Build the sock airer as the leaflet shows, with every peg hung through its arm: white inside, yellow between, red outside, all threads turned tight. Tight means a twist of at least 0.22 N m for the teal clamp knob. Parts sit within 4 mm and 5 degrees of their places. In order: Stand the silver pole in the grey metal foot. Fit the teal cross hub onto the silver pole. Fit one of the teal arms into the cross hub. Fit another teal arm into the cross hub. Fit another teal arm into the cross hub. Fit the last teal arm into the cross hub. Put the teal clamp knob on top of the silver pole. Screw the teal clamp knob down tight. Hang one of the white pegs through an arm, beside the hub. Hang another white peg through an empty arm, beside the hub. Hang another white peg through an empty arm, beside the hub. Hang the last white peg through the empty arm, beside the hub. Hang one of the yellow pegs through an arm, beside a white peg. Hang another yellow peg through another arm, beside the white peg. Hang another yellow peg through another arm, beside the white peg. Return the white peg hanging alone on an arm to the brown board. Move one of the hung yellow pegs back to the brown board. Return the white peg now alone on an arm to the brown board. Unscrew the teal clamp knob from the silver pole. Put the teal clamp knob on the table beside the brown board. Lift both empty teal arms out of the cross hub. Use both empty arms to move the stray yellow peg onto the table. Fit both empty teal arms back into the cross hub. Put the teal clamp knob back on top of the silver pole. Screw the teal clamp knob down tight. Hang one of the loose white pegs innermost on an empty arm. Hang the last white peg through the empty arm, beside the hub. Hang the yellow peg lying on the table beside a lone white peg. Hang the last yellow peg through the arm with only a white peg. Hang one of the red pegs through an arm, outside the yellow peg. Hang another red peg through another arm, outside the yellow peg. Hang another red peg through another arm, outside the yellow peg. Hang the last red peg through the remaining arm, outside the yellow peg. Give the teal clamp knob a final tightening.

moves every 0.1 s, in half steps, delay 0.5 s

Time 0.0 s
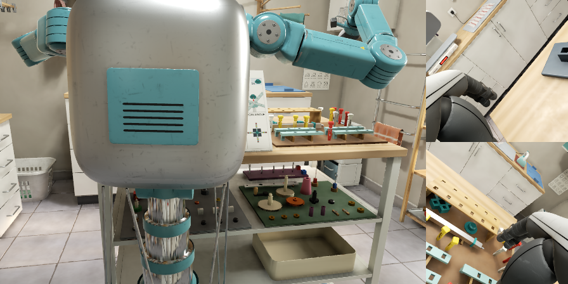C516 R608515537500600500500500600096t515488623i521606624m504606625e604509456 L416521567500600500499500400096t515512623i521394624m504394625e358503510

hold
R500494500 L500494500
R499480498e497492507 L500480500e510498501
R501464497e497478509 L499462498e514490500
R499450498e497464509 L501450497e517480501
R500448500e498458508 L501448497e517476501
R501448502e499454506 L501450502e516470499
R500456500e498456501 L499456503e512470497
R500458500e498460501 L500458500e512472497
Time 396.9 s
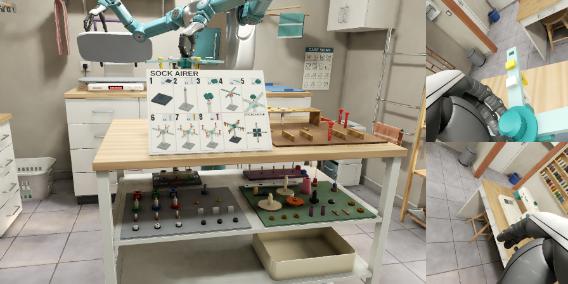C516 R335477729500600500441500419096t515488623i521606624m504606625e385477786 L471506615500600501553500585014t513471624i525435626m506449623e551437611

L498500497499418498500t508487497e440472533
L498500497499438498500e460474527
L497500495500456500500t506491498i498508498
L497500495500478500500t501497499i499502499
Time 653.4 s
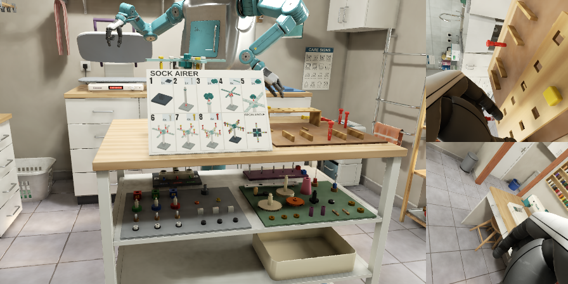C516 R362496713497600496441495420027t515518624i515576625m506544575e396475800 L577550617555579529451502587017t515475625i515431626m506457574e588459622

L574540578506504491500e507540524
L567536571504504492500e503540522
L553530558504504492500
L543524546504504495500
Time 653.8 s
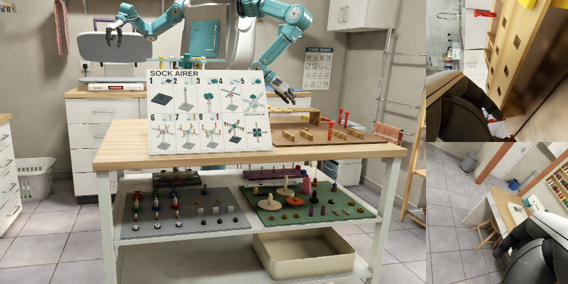C516 R362496713497600496441495420027t515518624i515576625m506544575e396475800 L595560634561573530454502589017t515475625i515431626m506457574e593466628

L529516533502502496500e505518518
L519510521e508510516
hold
L501502502
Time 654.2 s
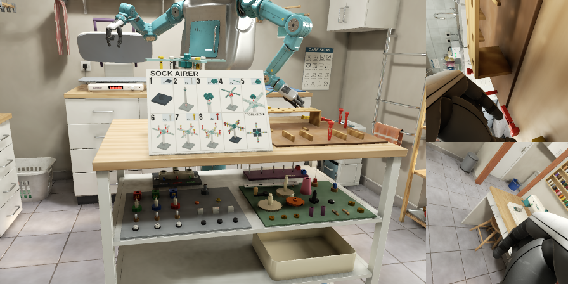C516 R362496713497600496441495420027t515518624i515576625m506544575e396475800 L611568651567567531458501591017t515475625i515431626m506457574e595474633

hold
L500500500
hold
hold
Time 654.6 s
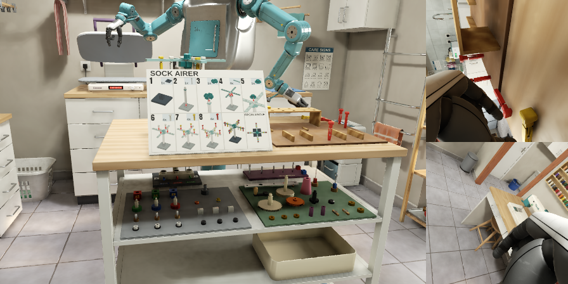C516 R362496713497600496441495420027t515518624i515576625m506544575e396475800 L618572658570565531460501591017t515475625i515431626m506457574e595479637

L494510494
L488522489502502499500
L488532489
L490534492
L495530496501500502500
L497520499
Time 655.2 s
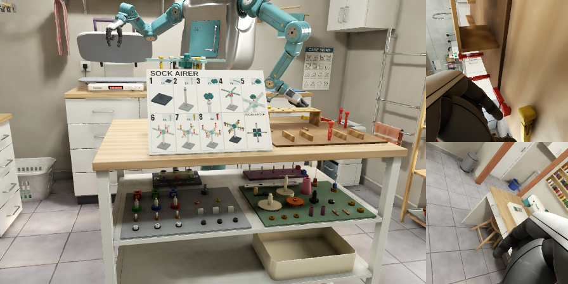C516 R362496713497600496441495420027t515518624i515576625m506544575e396475800 L618572659570565531459500591017t515475625i515431626m506457574e595479637

L500510500
hold
hold
Lt500496500i500504500
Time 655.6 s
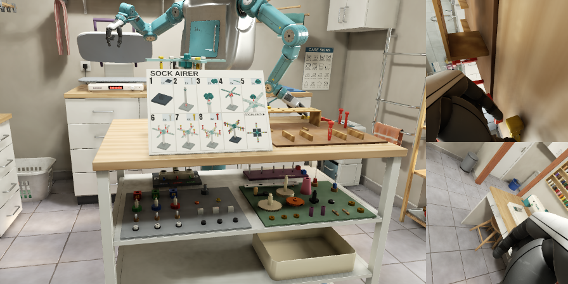C516 R362496713497600496441495420027t515518624i515576625m506544575e396475800 L616578657571564530460500592017t515475625i515431626m506457574e592483637

Lt500494500i500506500
Li500506500
Lt500495500i500506500
Lt500495500i501506500
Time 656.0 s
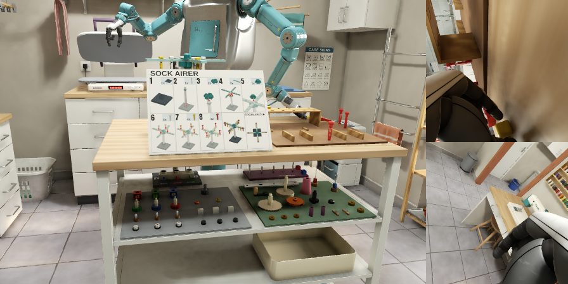C516 R362496713497600496441495420027t515518624i515576625m506544575e396475800 L616581656570564531460499592017t515475625i515431626m506457574e591485637

Lt500495500i501506500
Lt500498499i500504499
Lt501494498i501507498m500500499
Lt501490496i502510496m500500497
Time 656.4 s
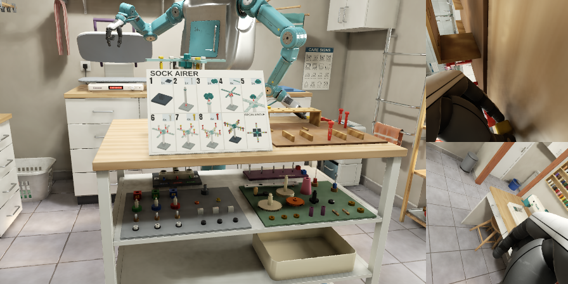C516 R362496713497600496441495420027t515518624i515576625m506544575e396475800 L616581657570564531460499592009t515470625i515436626m506457574e591485637

Lt501488496i502510496
Lt501487496i502511496m500500497
Lt501488497m500500497
Lm500500497
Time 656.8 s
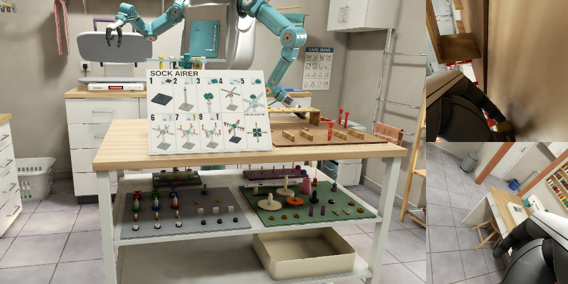C516 R362496713497600496441495420027t515518624i515576625m506544575e396475800 L616581657570564531460499592006t515469625i515439626m506457574e591485637

Lm500500497
hold
Lm500500497
L500492500
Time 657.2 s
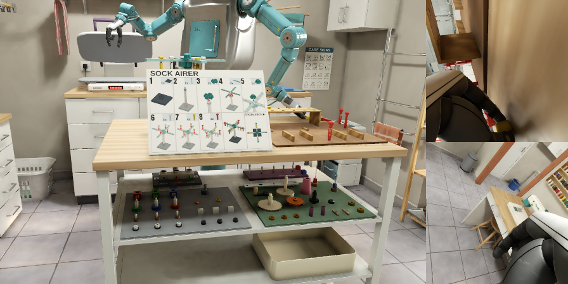C516 R362496713497600496441495420027t515518624i515576625m506544575e396475800 L616581657570564531460499592004t515468624i516440625m506457571e591485637

L500476500
L499454498498500504500m500500497
L496434498496500508500
L482424491492500517500
L465422480490502531500t502489497m500499499
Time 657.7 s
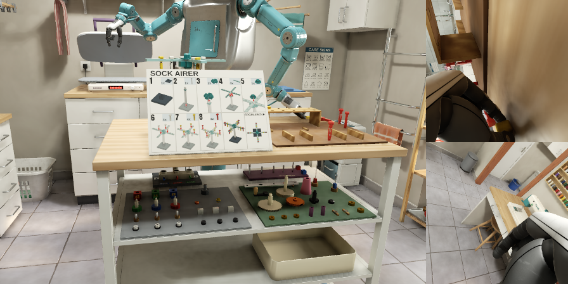C516 R362496713497600496441495420027t515518624i515576625m506544575e396475800 L616581657570564531460499592004t515468624i517440625m506456567e591485637

L446430462492506534500
L425446442499510527500
L413458428503512519500
L408460424504512517500
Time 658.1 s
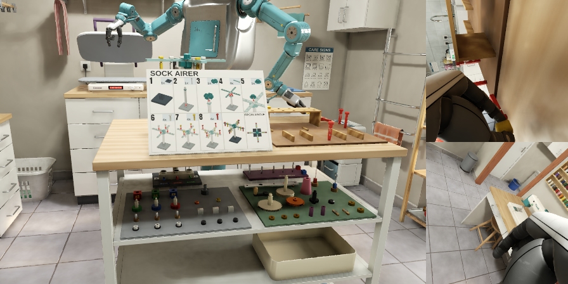C516 R362496713497600496441495420027t515518624i515576625m506544575e396475800 L615572656568567530460499592004t515468624i517440625m506456564e596477636

L410460423506512516500
L411460425508514516500
L411460425508514516500
L409460426507512517500
